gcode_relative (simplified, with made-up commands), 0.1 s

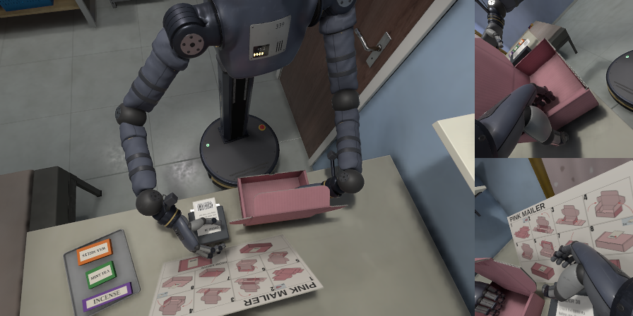R 552 -317 966, 19 85 -49, 98 -22 -1, 52, tips 15 13 125, 21 80 126, 4 81 125, -13 81 121, -27 83 109. L 522 9 838, 2 2 -100, 23 97 2, 73, tips 15 -3 124, 21 -90 126, 4 -91 125, -13 -91 122, -28 -92 108. Base. Camera 634 -320 1739, -35 17 -92, 36 93 4

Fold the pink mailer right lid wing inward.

T1 G91 G1 X7.5 Y8.0 Z-1.0 A-0.1 B0.2 C-0.1 S52.1
T2 G91 G1 X0.0 Y0.0 Z0.0 A0.0 B0.0 C0.0 S70.2
